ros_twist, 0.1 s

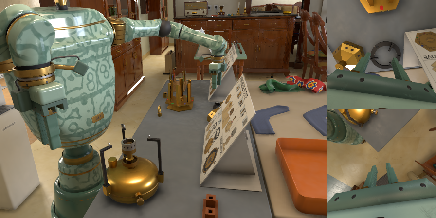R 395 -367 317, 1 0 -100, 98 -20 1, 26. L 369 654 139, 0 0 -100, 0 100 0, 60. Base. Camera 844 -658 571, -49 79 -38, 86 51 -4

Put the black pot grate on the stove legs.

right_twist: {linear: {x: 0.000, y: 0.000, z: 0.000}, angular: {x: 0.00, y: 0.00, z: 0.00}}
right_gripper: {position: 0.026}
left_twist: {linear: {x: -0.005, y: 0.049, z: -0.034}, angular: {x: -0.01, y: 0.00, z: 1.55}}
left_gripper: {position: 0.060}
cmd_vel: {linear: {x: 0.000, y: 0.000}, angular: {z: 0.00}}
